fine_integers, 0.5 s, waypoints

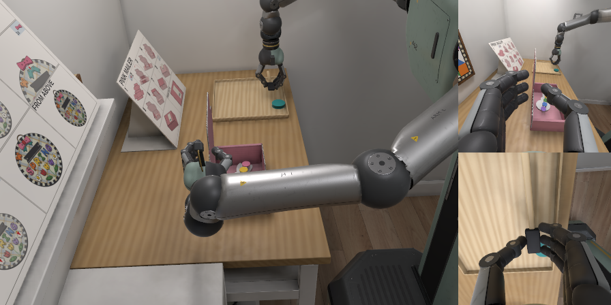R 457 -526 71, -1 -1 -100, -100 -3 1, 20, tips 0 -22 145, 23 15 147, 0 16 147, -23 16 147. L 660 162 270, 3 -99 -11, -100 -3 0, 20, tips 0 20 145, 23 -18 146, 0 -18 146, -23 -17 146. Base. Camera 573 989 890, 3 -80 -60, -100 0 -6
45685,-52562,7139,22439,-21841,-44,2041,0,-2208,14485,2303,1539,14682,0,1604,14671,-2303,1622,14671,65961,16211,26968,13099,-12775,11736,2002,0,1982,14503,2303,-1827,14644,0,-1790,14639,-2303,-1741,14645,0,0,0

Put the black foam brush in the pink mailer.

50698,-34059,12756,20818,-23412,27,593,0,-1129,14139,2303,1017,14524,0,1031,14538,-2303,1253,14499,65975,16310,26925,13083,-12759,11746,2036,0,2003,14487,2303,-1852,14677,0,-1821,14649,-2303,-1774,14656,-1,-2,-1
